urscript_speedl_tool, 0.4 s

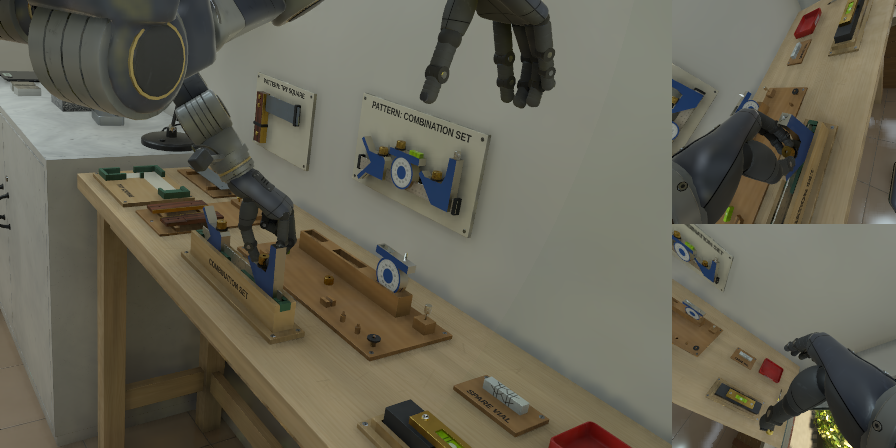R 151 92 680, 0 100 0, 83 0 56, 96, tips 15 -12 123, 21 106 124, 4 106 125, -13 107 122, -28 104 102. L -66 434 998, 0 100 0, -99 0 12, 10, tips 15 -35 124, 24 -60 125, 6 -58 124, -10 -41 57, -22 -42 51. Base. Camera 534, 4 34 94, 99 -12 0

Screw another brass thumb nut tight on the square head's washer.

speedl(in_tool([0.000, 0.000, 0.000, 0.00, 0.00, 0.00]), a=5) # right
rq_move(0) # right
set_thumb([0.000, 0.000, 0.000]) # right
set_index([0.000, 0.000, 0.000]) # right
set_middle([0.000, 0.000, 0.000]) # right
set_ring([0.000, 0.000, 0.000]) # right
set_little([0.000, 0.000, 0.000]) # right
speedl(in_tool([0.000, 0.002, 0.000, 0.00, 0.00, 0.00]), a=5) # left
rq_move(255) # left
set_thumb([-0.001, 0.008, 0.003]) # left
set_index([0.000, -0.002, 0.003]) # left
set_middle([0.000, -0.003, 0.002]) # left
set_ring([-0.001, -0.004, -0.003]) # left
set_little([0.000, 0.000, 0.000]) # left
set_base([0.000, 0.000, 0.000])
